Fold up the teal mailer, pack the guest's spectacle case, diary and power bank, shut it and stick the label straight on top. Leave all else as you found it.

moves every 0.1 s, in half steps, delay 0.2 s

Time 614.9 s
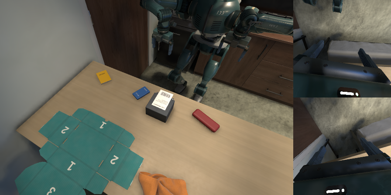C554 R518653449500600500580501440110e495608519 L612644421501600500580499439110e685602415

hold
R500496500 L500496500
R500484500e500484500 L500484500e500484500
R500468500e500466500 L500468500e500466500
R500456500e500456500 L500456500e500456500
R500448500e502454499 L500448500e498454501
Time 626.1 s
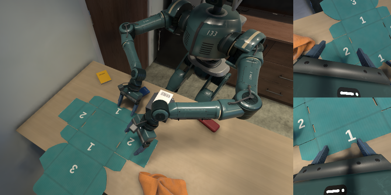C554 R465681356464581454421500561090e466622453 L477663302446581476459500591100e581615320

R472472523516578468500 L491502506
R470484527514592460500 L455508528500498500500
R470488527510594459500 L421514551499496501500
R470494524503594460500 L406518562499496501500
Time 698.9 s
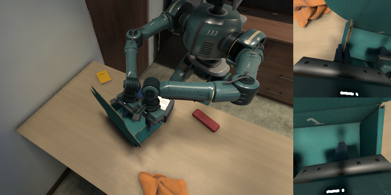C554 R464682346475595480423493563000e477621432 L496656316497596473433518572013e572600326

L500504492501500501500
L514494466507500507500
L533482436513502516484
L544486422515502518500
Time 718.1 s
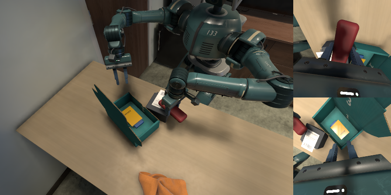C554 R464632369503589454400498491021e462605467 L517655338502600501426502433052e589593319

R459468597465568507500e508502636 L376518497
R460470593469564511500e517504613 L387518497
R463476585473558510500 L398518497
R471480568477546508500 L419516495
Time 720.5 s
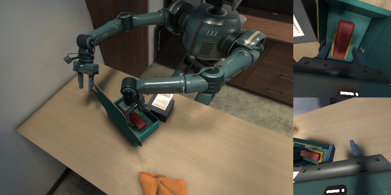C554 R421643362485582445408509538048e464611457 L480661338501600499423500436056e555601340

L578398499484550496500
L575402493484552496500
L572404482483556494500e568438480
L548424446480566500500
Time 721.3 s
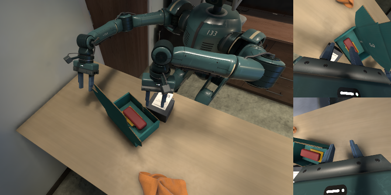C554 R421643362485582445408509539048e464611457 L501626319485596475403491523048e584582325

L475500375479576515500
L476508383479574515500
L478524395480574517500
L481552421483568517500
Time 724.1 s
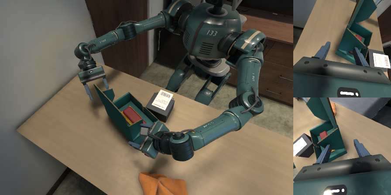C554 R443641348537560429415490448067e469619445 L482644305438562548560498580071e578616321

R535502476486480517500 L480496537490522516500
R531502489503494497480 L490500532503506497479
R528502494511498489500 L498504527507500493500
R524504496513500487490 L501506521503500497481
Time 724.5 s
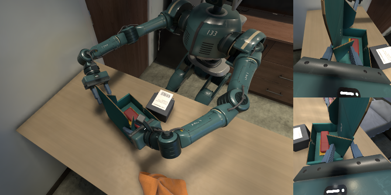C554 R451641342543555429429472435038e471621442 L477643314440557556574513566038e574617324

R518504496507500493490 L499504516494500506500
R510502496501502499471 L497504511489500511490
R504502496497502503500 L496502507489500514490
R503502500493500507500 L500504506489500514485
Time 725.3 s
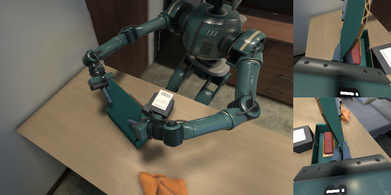C554 R457643343540554426432463436007e468627450 L479645320429554546569537562010e589623318

R531534528455502548500 L531536528457500548500
R531540528453500549500 L532542527457500551500
R520528520467500532500e511542557 L523530517470500535500
R507512507486500511500 L508512506489500514500
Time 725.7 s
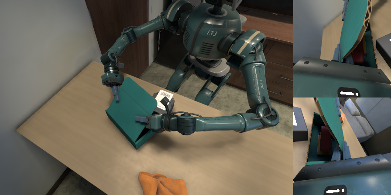C554 R464650349522538410454423456007e467642471 L486651326413537531548577543011e608633316

hold
hold
L503500497501500501510
L509500492501500501508
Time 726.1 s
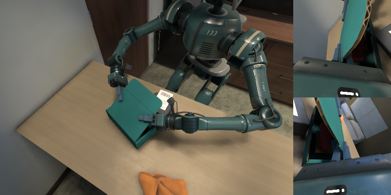C554 R465652350521534408458418460007e468643474 L487653327411534529543582538010e611635316

L530500468
L550498442501500501507
L555494434
L548490441503496497540
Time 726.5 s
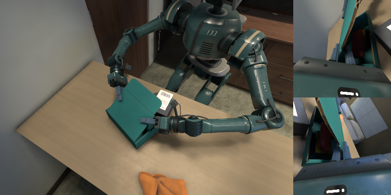C554 R465651350520534408458418460007e468643474 L493653320410533529543582539019e616636317

L531474466511484483540e528452489
L518458490520472469538
L516448501523466463500
L517448503527462459500
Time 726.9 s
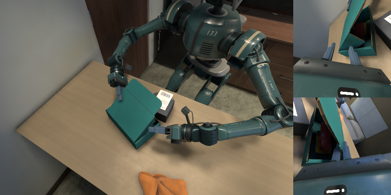C554 R465651350520534408458418460007e468644474 L501647312412542522547573550052e622627315

L517446503528458455500
L516444507530456453500
L500448525530456451500
L483456548528458449500
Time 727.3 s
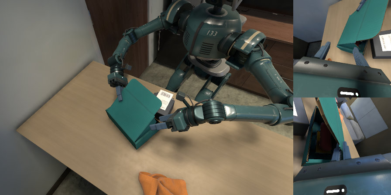C554 R465651350520534408458418460007e468644474 L504635313425565508547544577072e619612313

L460474568521468456500
L442494580514480463500
L430506586511486469500
L429508587510486470500
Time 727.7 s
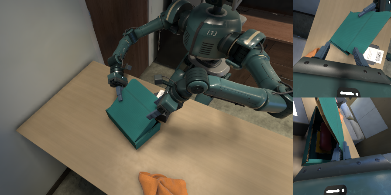C554 R465652350520534408458418460007e468644474 L496629326449586505536516592072e597601316

L430510586509486472500
L433508586510488473500
L463520565507492482500
L500538537e489504506
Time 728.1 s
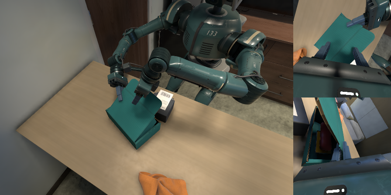C554 R465652350520534408458418460007e468644474 L481631345468594508528501596072e570595328

L518544518
L516538513
L510544510
L506550506
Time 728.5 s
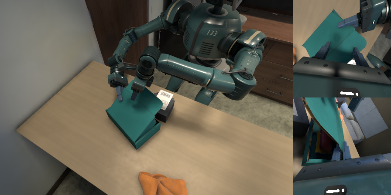C554 R465652350520534408459418460007e468644474 L482638351470595509526500596072e570597327

L500552497494500506500
L493546490486500514500
L487538484476500524500
L485532482467500532500
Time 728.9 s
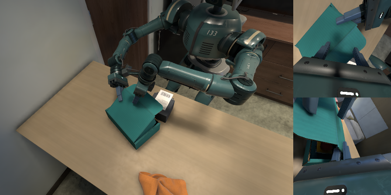C554 R465653350520535408459418460008e468644474 L482647352465594505527505596074e572601325

L483524480466500534500
L483516480472500531488
R503496503496500499500 L484516487473500530500
R504502504494500503500 L487516493470498530488
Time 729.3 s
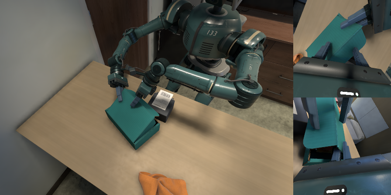C554 R465652350520534408458418460007e468644474 L479651349444581485522533592072e577602323

R507508507489500508500 L494522500476500527500
R510516507486498514500 L501528504482500521500
R513522507483498517500 L506532506487500516500
R513524510482498518500 L506532506490500510500
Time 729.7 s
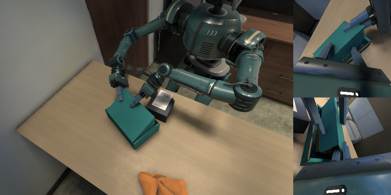C554 R465654351517529406465413467007e469647476 L478654349429564471513553584061e578606322

R510518507487498513500 L503522503494500506500
R507510504
hold
L497504497
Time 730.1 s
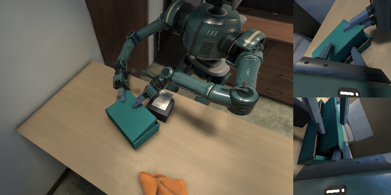C554 R466656352515522404474407475007e472652479 L479658350426559468511558581062e578610321

R506504503500498497510 L497504497501498499503
R504504504500498497508 L497502497510500487500
R500506506499498499508 L499500499524502473500e496470504
R489506514 L501494499533502465500
R476502527500500500510 L501494501533502465500
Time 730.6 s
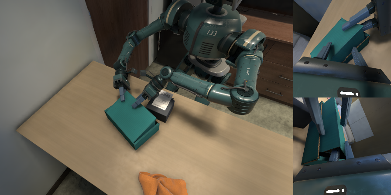C554 R467657353516521404473407475016e472652479 L479658350432568474517550585065e577607322

R463498542 L500494503521502476500
R456494549 L500498503510502490500
R466496537
L501502501501500499509
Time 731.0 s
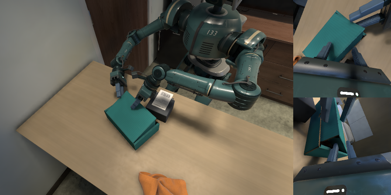C554 R460656361516521404473407475026e473652485 L479657350445583487525531592065e576604323

L508510509511500486500
R501502499 L515518518526500469513
L517524520533500462500
L513524516536500462500
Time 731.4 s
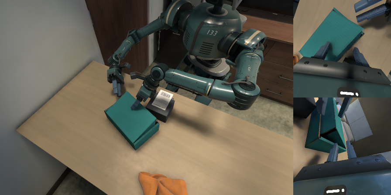C554 R458656363516521404474407475026e473652487 L481658352455589495528520594079e574604324

L507524510531500466500
L503522506524500473500
L501520504516500482500
L500516503509500492500
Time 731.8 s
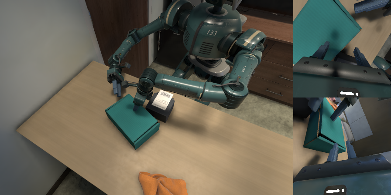C554 R458656363516521404473407475026e473652487 L483663354479596516529491595079e568608327

L500512503
hold
hold
R490466510 L501478501
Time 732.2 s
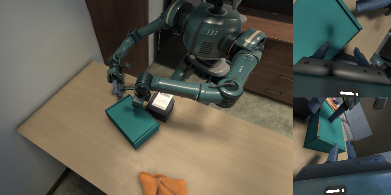C554 R458656363516521404474407475026e473652486 L483664354482597518529487595079e566609328

R482436515503502497474 L506448503504498499460
R487452504511512492500e470440513 L523446506514488497460
R500488486518524485500e469434503 L541470510525476494460
R503504477520530480500e479452490 L549486510531472494465e554506466
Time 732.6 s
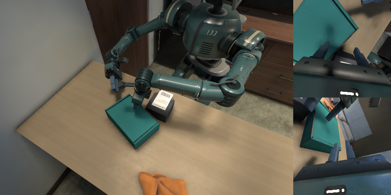C554 R456647364513525404470409473013e469645488 L485656355482596522525482595069e568606327

R503506477521530479500e490480476 L551486512533472496500
R503506477526534475500e495494460 L557486512535468496500
R503508472528542469500 L566486513544462496500
R503508469530548465500 L575482516548458497500
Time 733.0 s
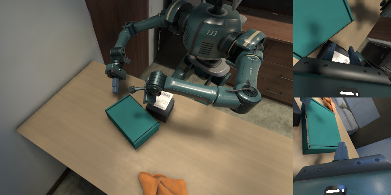C554 R456649359496540409449420467000e466638483 L497653357478589541502459591034e582609319

R506508466531556458500 L585486517557452503500
R511510460531564446500 L595490519565444512500
R517508458526566441500 L596502515565442523500
R519506459519564442500 L588518512556446531500
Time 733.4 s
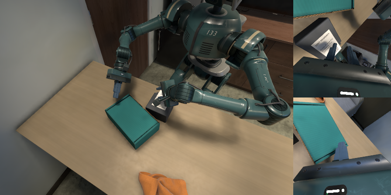C554 R458650351479565427416450480000e466637464 L515650361456565562475425561034e613618313

R516508465513558445500 L576526509547454533500e655508546
R513506473506544458500 L555524502531464526500
R510504482503530472500 L537520497520474517500
R507504484502524476500 L530516502517480514500
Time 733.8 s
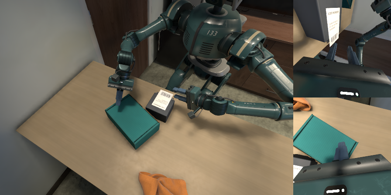C554 R461651343480580443402487516000e472633445 L532654363423530557479405522034e646622322

R507502484502524476500 L528516500515482516500
R509500483503524477500 L530518499515482516500
R507500484501520482500 L527516499513484513500
R504502493500510489500 L514508497507490507500
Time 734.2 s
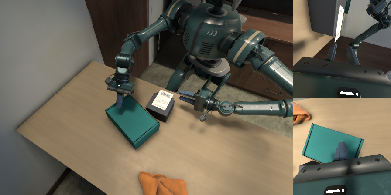C554 R463652340485584448406504534000e475632439 L539658363413515548487401508034e655621326

L503502497503496503500
L500500500
hold
L500500500
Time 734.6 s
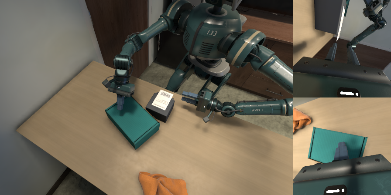C554 R463652339487585449408509538000e476632437 L541659363411511544490401504034e656621327

R499500499 L493506504
L469526520
L448540532500500500496
L439526535
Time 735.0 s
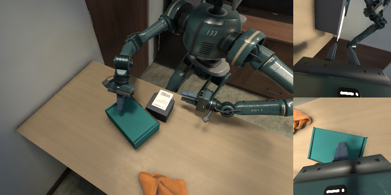C554 R463652339487585449408509538000e476632437 L538662365411511544490401504034e654625326

L446508531
L470500518
hold
hold
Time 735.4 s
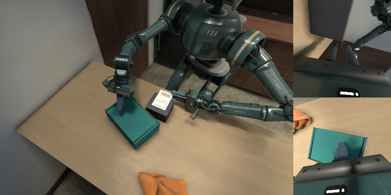C554 R463652339487585449408509538000e476632437 L527665371411511544490401504030e645638325

L501500499500500500470
L500500500
hold
hold
hold
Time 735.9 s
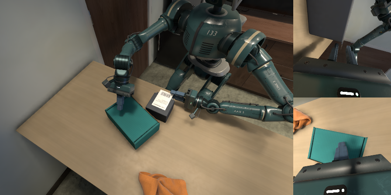C554 R463652339487585449408509538000e476632437 L527665371411511544490401504016e645638325

hold
hold
hold
hold
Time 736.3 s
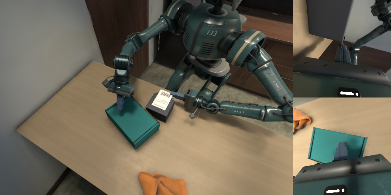C554 R463652339487585449408509538000e476632437 L527665371411511544490401504000e645638325

L500496500
L500490500
L499480499
L500468497
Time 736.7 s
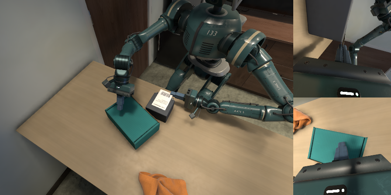C554 R463652339487585449408509538000e476632437 L527664371411511544490401504000e645637325

L500458500
L497452497500502500500
L487448487500506500500
L477444480500508500500e476454479
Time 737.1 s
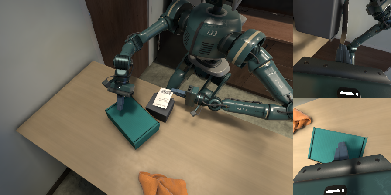C554 R463652339487585449408509538000e476632437 L527656370411511544490401504000e645632323

L461460463500514500500e460468477
L441482443500520500500e438484474
L430496432500524500500e424494474
R500500500 L428500430500524500500
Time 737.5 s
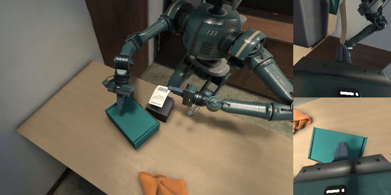C554 R463652339487585449408509538000e476632437 L518647362416510553491401505000e636625318

L431500430500522500500
L430498429500522500500
L428508430500518500500
L430520432500510500500
